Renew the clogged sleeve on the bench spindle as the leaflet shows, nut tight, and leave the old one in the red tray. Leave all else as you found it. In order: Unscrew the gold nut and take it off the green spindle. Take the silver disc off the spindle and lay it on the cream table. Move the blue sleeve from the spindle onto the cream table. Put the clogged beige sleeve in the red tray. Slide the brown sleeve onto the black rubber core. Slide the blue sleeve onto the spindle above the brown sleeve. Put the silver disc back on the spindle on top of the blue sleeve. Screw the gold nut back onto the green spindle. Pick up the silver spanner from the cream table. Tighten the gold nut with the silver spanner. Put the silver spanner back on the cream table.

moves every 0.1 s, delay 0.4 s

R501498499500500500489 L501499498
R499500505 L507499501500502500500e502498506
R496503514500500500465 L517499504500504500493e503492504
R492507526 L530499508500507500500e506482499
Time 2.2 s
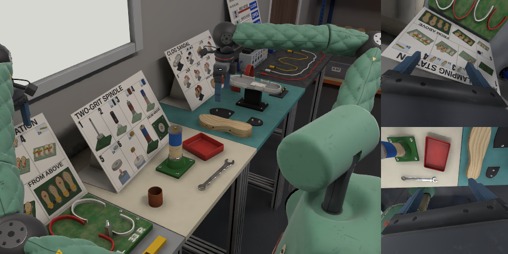C530 R528649564500600500532500595110e655603558 L377639473500600500468500405110e425631365

R488510536500500500485 L542500512500510500495e509473497
R488510537 L549500514501512500500e512466498
R491507530 L552501515501512500496e511473502
R495503517 L553501515500513500500e507488509
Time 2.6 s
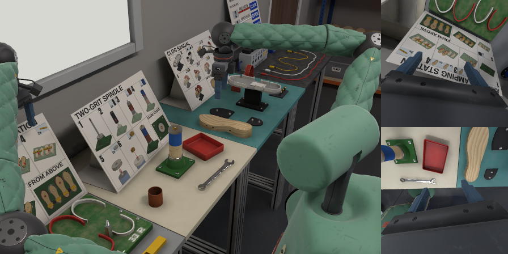C530 R527650568500600500532500595075e654603559 L381640474500600500464500407103e425629364

R498499505 L551502517500513499495e503499516
L551504519500513499500
R500498498501500500500 L551504520500512499496
R501499499 L551504522500512500500
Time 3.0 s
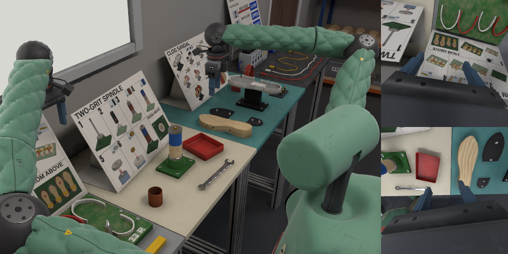C530 R522655583500600499532501595063e648607564 L402641482499600500449499414094e430616361

L550505523501512500496
L549506525501512499500
L548507525500512499496e508504533
L546507526500511500500e511501535
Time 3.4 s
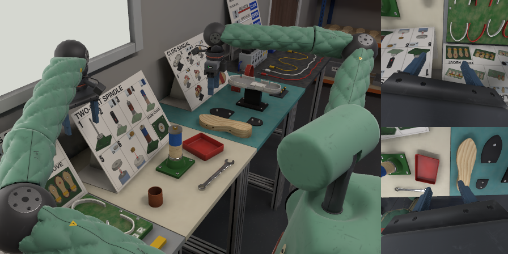C530 R521655583500600500532500595063e647606565 L423643491500600499434499425085e431615366

L547507527500511500496e512503537
L546508528500511500500e512505539
L544509528500510500496e513506539
L545509529501511499500e515507541
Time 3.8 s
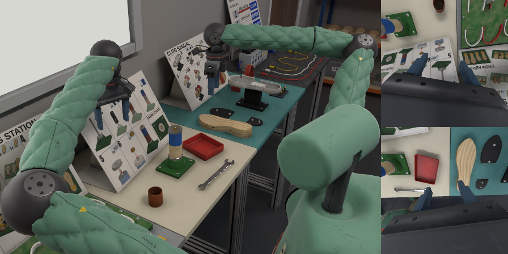C530 R521655584500600500532500595063e647606565 L443646502500600500421500438077e433615377

L544509529501511499497
L545509529500510500500
L544509528500510500500
L538508524501509500500
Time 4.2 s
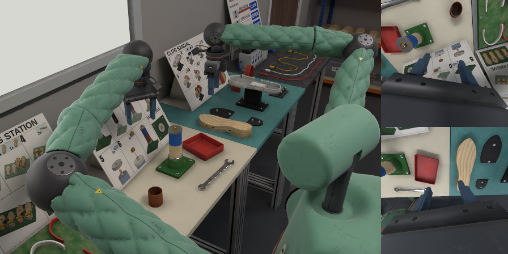C530 R521655584500600500532500595063e647606565 L463651515499600499413499451069e438615391

L527505517501506500500
L516502509500504500500
L507499502500502500503
hold
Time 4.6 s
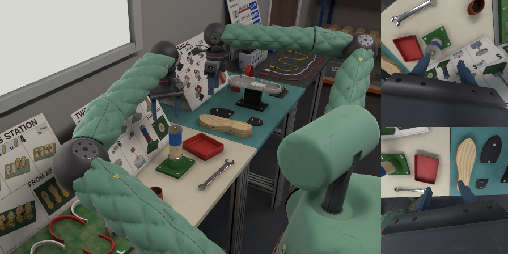C530 R521655584500600500532500595063e647606565 L481655529500600499406500466066e446617407

L500498498
L500499499501500500495
hold
hold
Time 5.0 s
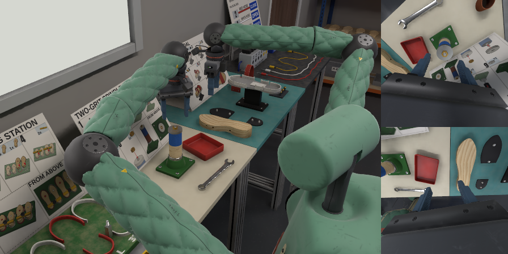C530 R521655584500600500532500595063e646606565 L487656533500600499404500470066e449618413

hold
L501498498
hold
hold
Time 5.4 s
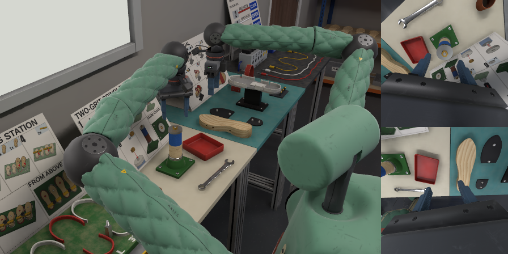C530 R521655584500600500532500595063e647606565 L487656533500600500404500470064e449619413

hold
hold
R501498498
R501496497 L501497498
L501497497
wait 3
L501503499500504500490
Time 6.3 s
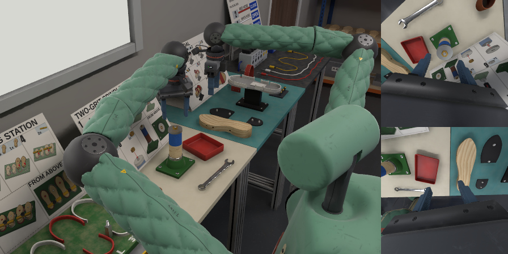C530 R521654583500600500532500595063e647606565 L487656533500600500404500470064e449618413

L501507499500508500474
R501498498 L500511499500511500500
L500514499500514500474
L500515499500514500500e499513508
L501513499500513500497
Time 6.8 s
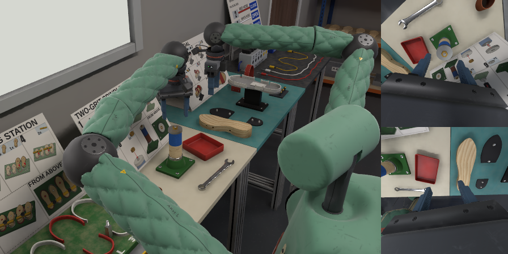C530 R521654583500600500532500595063e647606565 L487657533500600500404500473064e448619413

L501511498500511500500
L501509498500509500500
L500504499500505500500
hold
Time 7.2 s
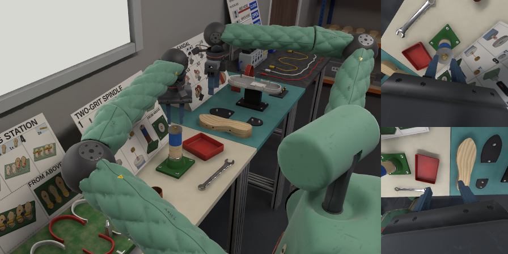C530 R521654583500600500532500595063e647606565 L487663533500600500400500491030e447623413

hold
hold
L501499498500500500482
hold
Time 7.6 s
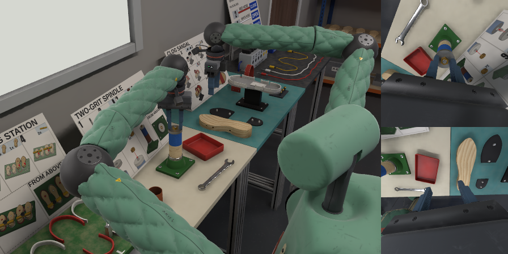C530 R522654583500600500532500595063e647606565 L486667533500600500400500504027e446626414

hold
hold
hold
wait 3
L501498499501499500500
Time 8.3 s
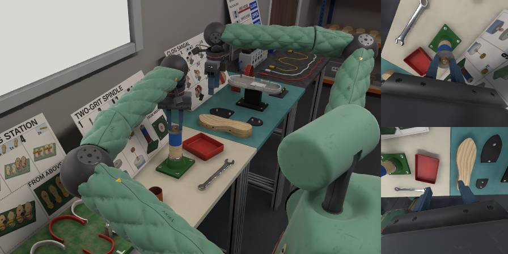C530 R522654583500600500532500595063e647606565 L487667533500600500400500504027e446626414

L501498499501497500500
L501498498500484500500
L501498498500463500500
L501498498500449500500e508485502
L501498498500444500500
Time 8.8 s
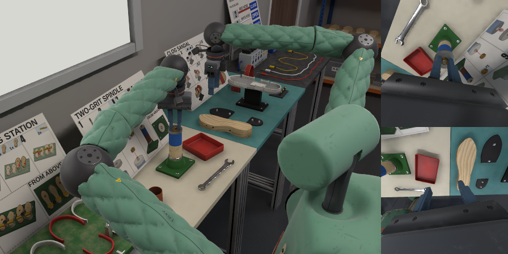C530 R522654583500600500532500595063e647606565 L486667533500600500400500503016e446626414

L501498498500443500500
L501498498500444500500
L500498498500444500500e511482503
L500498498499444500500
